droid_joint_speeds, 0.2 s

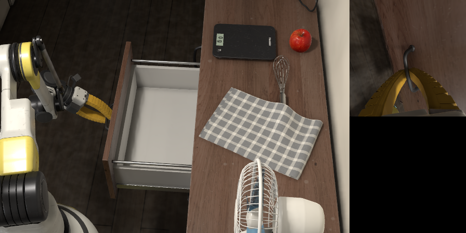R joints -12 78 160 -50 100 8, 599 -78 653, 0 -78 -63, -1 -63 78, 6. Torso joints 64. Camera -585 -442 2185, 62 7 -78, 9 -100 -2

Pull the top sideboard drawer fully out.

[-0.01, 0.00, -0.01, 0.00, 0.01, 0.00, 1.00, 0.000]
